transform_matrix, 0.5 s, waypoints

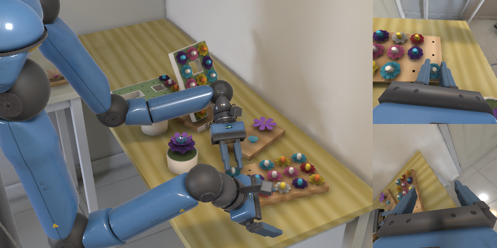R 568 -229 129, 74 18 -65, -11 -92 -38, 94. L 552 40 53, 0 -79 -62, -100 1 0, 25. Base. Camera 252 -1011 922, 13 82 -55, 98 -17 -2
right matrix: 0.667 -0.112 0.737 0.568 -0.353 -0.918 0.180 -0.229 0.657 -0.380 -0.652 0.129; gripper: 0.094
left matrix: -0.005 -1.000 -0.005 0.552 -0.616 0.007 -0.788 0.040 0.788 -0.001 -0.616 0.053; gripper: 0.025
base: 0.000 0.000 0.000

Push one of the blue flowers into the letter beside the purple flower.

right matrix: 0.667 -0.112 0.737 0.568 -0.353 -0.918 0.180 -0.229 0.656 -0.380 -0.652 0.129
left matrix: -0.006 -1.000 -0.004 0.552 -0.617 0.007 -0.787 0.040 0.787 -0.002 -0.617 0.053; gripper: 0.008
